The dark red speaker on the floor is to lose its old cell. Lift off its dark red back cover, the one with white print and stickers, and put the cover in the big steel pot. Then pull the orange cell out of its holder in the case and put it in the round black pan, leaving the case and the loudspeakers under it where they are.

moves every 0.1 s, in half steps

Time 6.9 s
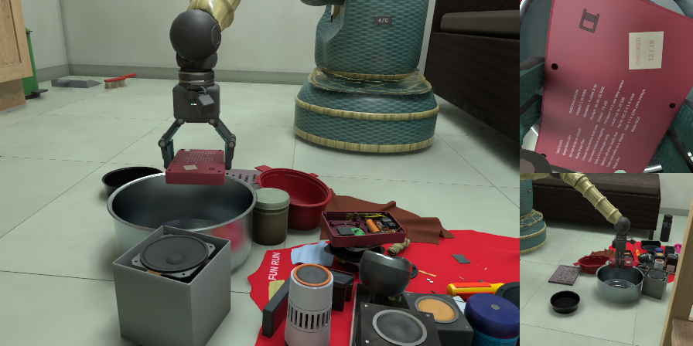C521 R470568440501600499400500496099e509447536

R459498502
hold
R497500500
hold
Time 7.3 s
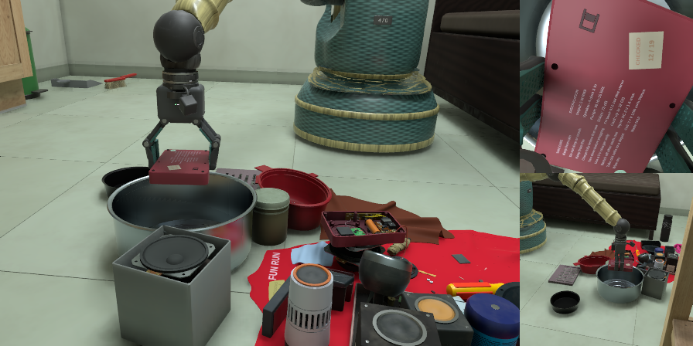C521 R465568440500600499400500496099e507449536

hold
hold
hold
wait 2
R503520500
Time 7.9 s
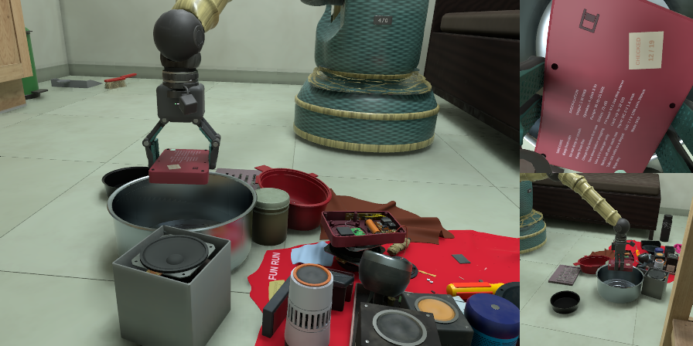C521 R465568440500600499400500496099e507449536

R504546501
R504570501
R503578500500500500500
R502584501
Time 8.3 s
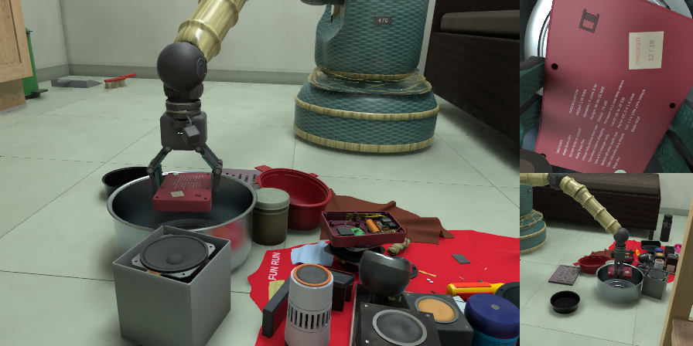C521 R466581440500600500400500496099e507460535

R502586501
R500582500
R500580500
R500568500
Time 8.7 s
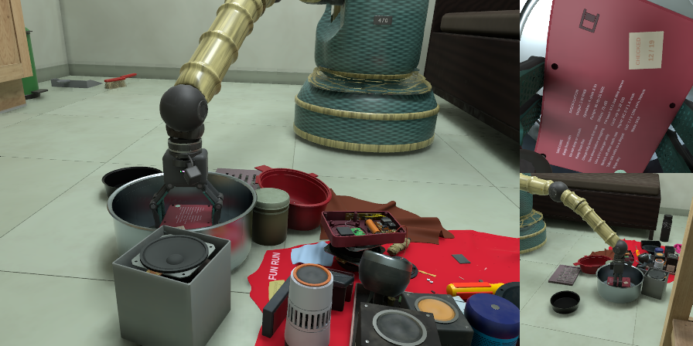C521 R466601440500600500400500496099e506478534

R500552500
R500534500
R500524500
R501510498
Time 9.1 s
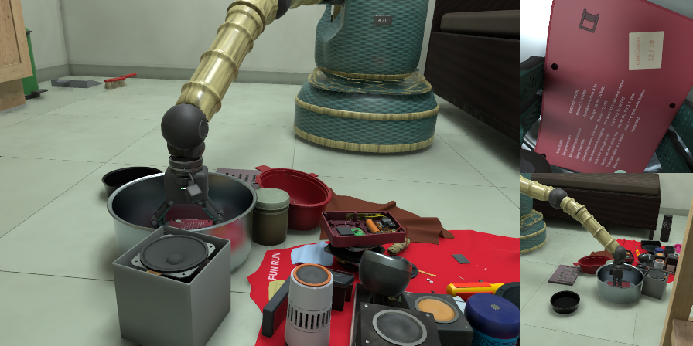C521 R466609440500600499400500496099e506488535

R500504500
hold
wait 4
R498498499
hold
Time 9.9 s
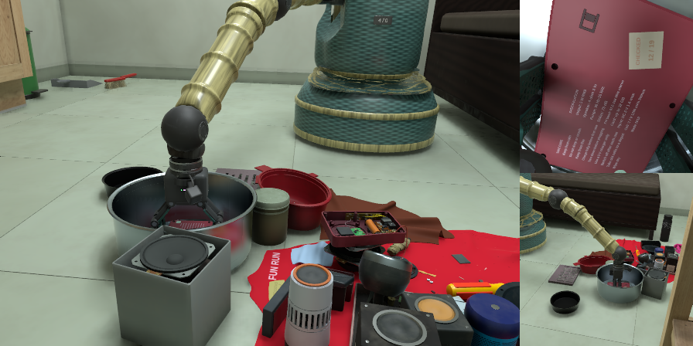C521 R466609440500600499400500496099e506489535

hold
hold
R500498500500500500513
hold
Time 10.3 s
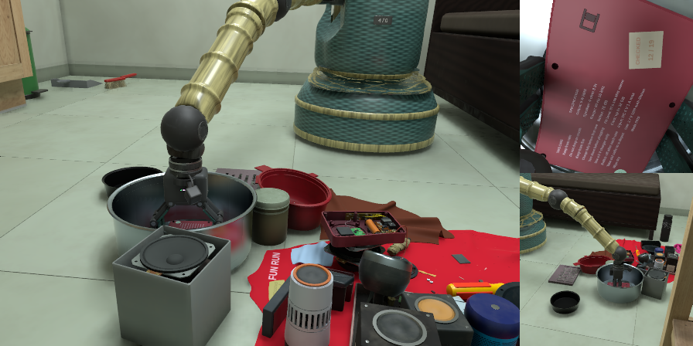C521 R466609440500600499400500496101e506489536

hold
hold
R500496500
R500480500
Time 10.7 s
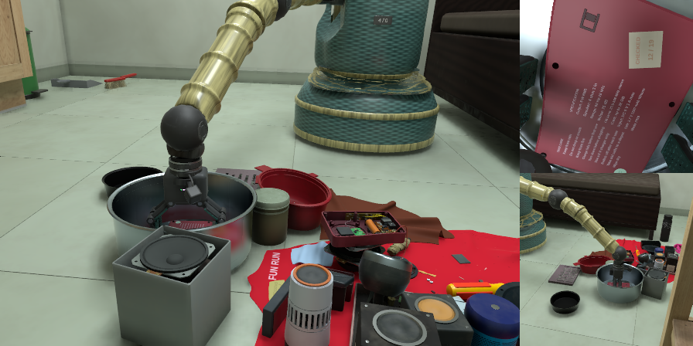C521 R466608440500600499400500496112e506489535

R500460500
R500432500
R500410500
R500394500
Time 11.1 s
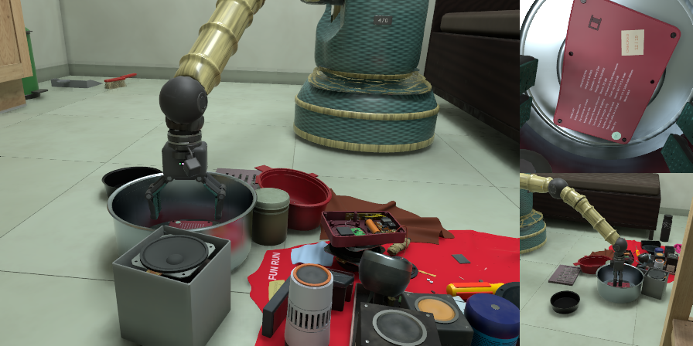C521 R466593440500600499400500496112e506473534

R502390501e508400499
R513392500
R531398500501500498500
R561422499497500497500
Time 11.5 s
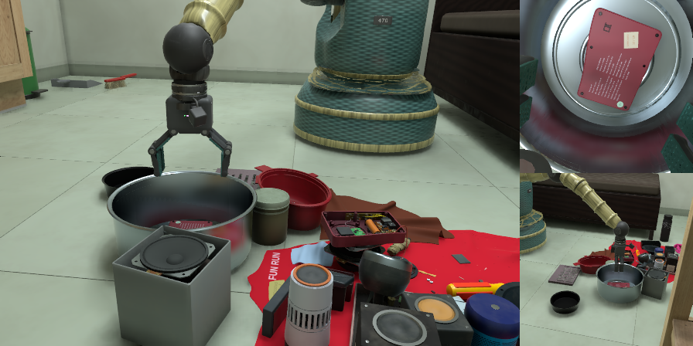C521 R470571440501600498400501496112e509451535

R589450497495500496500
R606476496494498495500
R608492497491498495500
R610498497490500494500
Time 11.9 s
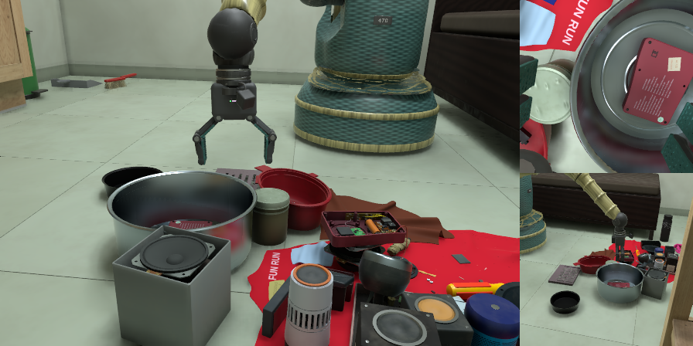C521 R493566439504600492400503496112e518437535

R612498495488500492500
R612500495488498492500
R612498495488498492500
R610500497488500492500
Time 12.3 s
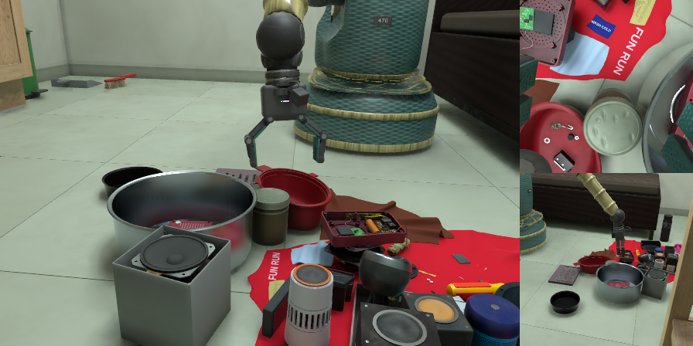C521 R517566438509598483400508495112e526429536

R610498497488500492500
R610502497491498492500
R609504495490498494500
R608516497490500494500
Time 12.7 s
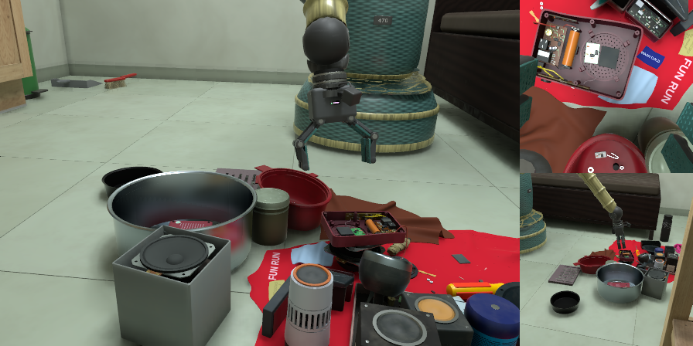C521 R541567437513596475401512493112e535425535

R596528498491500495500
R572538498494500495500
R545534499
R523522501
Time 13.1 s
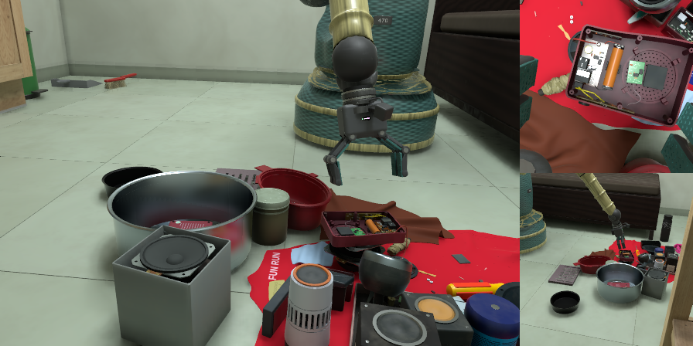C521 R555575437515595472401514493112e541429533

hold
hold
hold
R500504487500500500460
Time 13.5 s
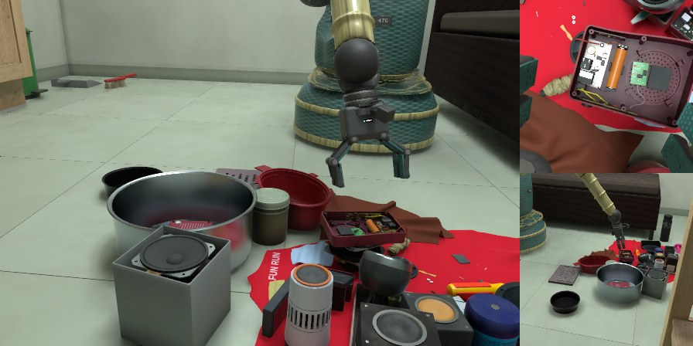C521 R555575436515595472401514493112e542430533

R501508477500500500460
R502512473502498501460
R502510473500498503460
R502512473499500502460e518528491
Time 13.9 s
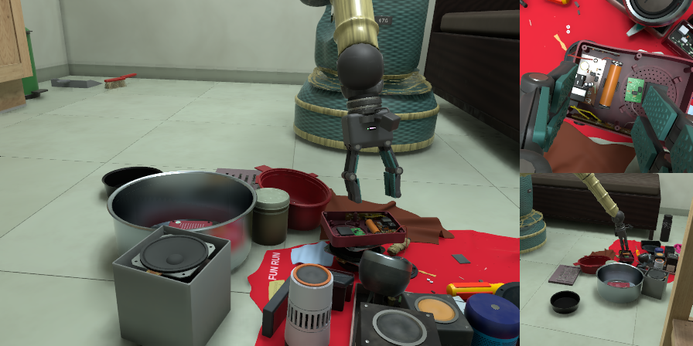C521 R555577431515595472401513492061e544435531

R502514476500500500460
R501520480500500500474
R499522486
R500528494
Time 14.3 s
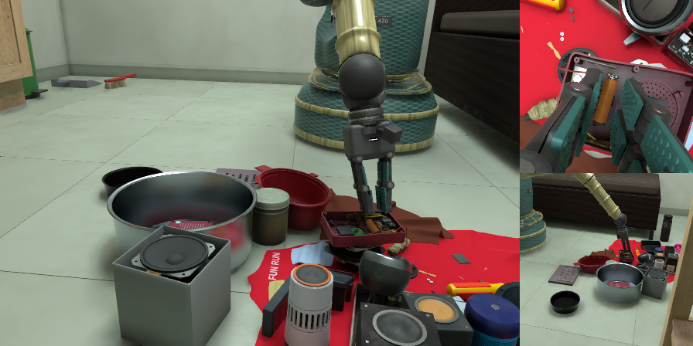C521 R556582427515595472401513492020e546442529

R500528497
R500524500
R500522500
R500516497
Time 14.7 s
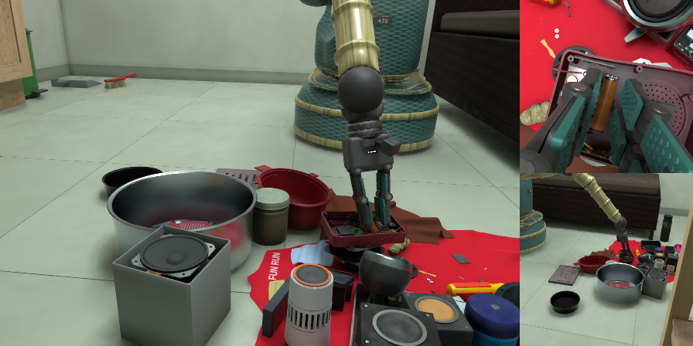C521 R556587426515595472401513492020e545447528

R500514500
R499510502
hold
hold
hold
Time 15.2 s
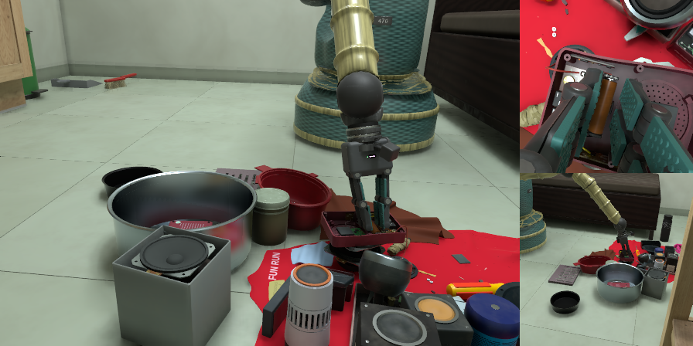C521 R555589426515595472401513492020e545449528

R500498500500500500488
hold
hold
hold
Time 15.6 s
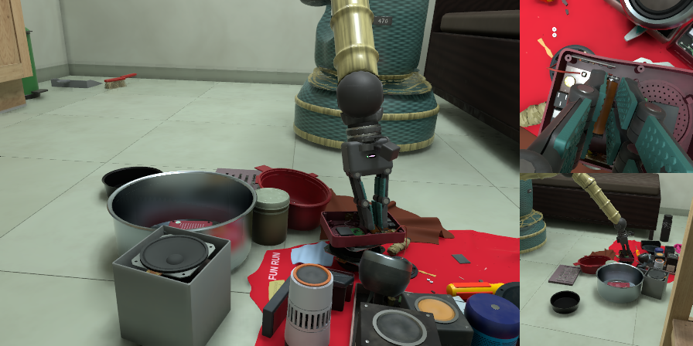C521 R555589426515595472401513492012e545449528

R500500500501500498500
R500500500500500494495
R497500500499500492500
R497500500501500490500
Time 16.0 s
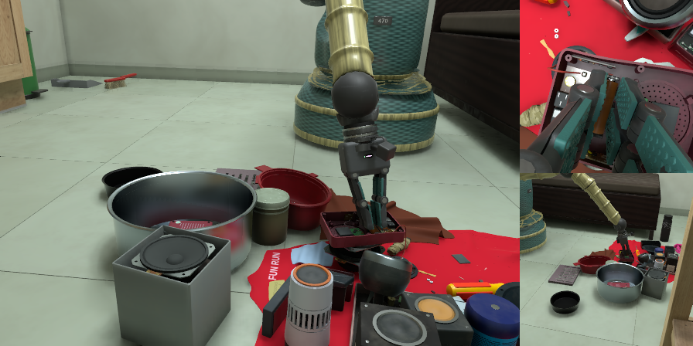C521 R555589426518594472402516492012e542449528

R500500500501500493500
R500498500501500496500
R501494498
R500488500
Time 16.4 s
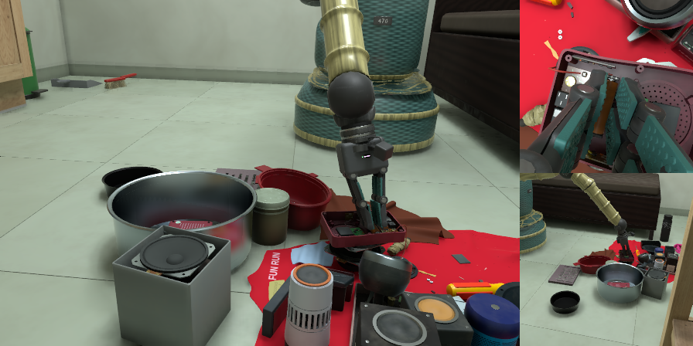C521 R555588426521594473402520493012e539450528

R500486500
hold
R500498500
R500498500
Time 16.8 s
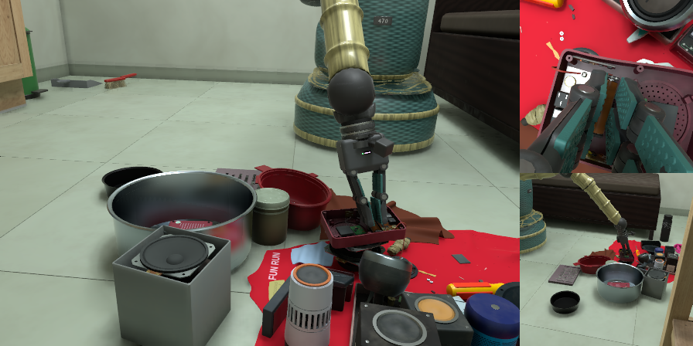C521 R555587426521594473402520493012e539449528

hold
hold
R500502500499500507500
R502506501498500514500
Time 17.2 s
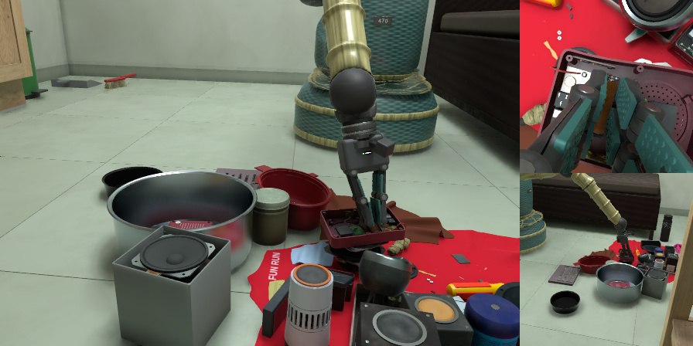C521 R555587426518594472402517492012e540448528

R504508501500500513500
R503508500
R500506500
R500502500
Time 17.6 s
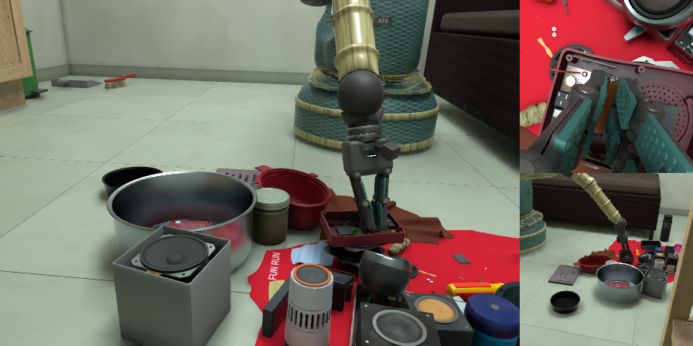C521 R555589426514595473401513492011e546449528

hold
hold
R500502500498500499510
R500502500498500499508
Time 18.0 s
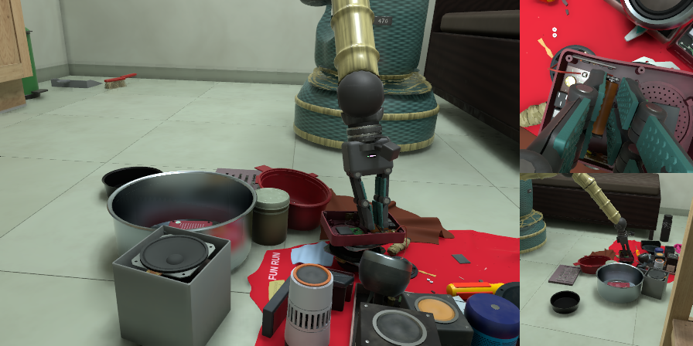C521 R556589426515595472401513492014e545449528

hold
hold
hold
R500500500
R500502500
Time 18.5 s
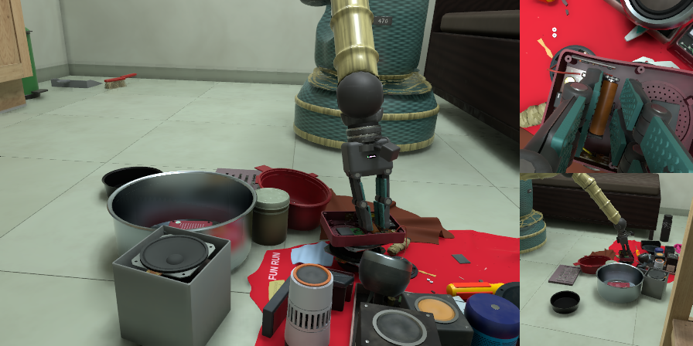C521 R556589426515595472401513492019e545449528

hold
hold
R498498499
hold
R500500500500500500489
